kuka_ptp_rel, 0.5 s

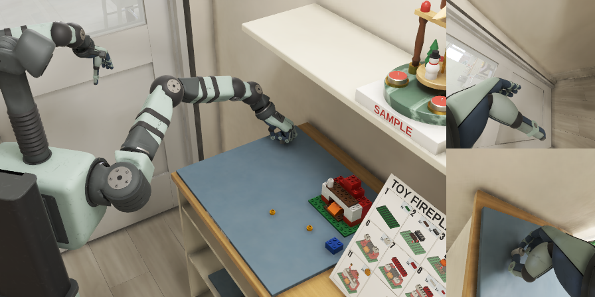R joints 114 -2 -48 67 -11 -43 81, 571 -501 19, 0 -1 -100, -1 -100 1, 6, tips 14 25 90, 15 50 91, 5 37 60, -8 34 54. L joints 155 10 53 93 57 -26 -8, 516 60 234, 0 0 -100, -100 0 0, 81, tips 13 10 103, 18 -89 104, 3 -89 105, -11 -90 102. Torso joints 647. Base. Camera -806 -761 1063, 75 25 -61, 28 -96 -5

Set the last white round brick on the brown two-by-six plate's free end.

R: PTP_REL {A1 1.93, A2 -0.25, A3 -0.67, A4 1.10, A5 -0.40, A6 -0.52, A7 -1.11}
R: GRIP(0.0)
R: SET_thumb({thumb_x 0.9, thumb_y 0.9, thumb_z 0.4})
R: SET_index({index_x 1.1, index_y -1.3, index_z 0.4})
R: SET_middle({middle_x 0.1, middle_y 0.1, middle_z -3.2})
R: SET_ring({ring_x 0.0, ring_y 0.1, ring_z -2.9})
L: PTP_REL {A1 0.05, A2 0.04, A3 0.03, A4 0.09, A5 0.02, A6 0.02, A7 0.04}
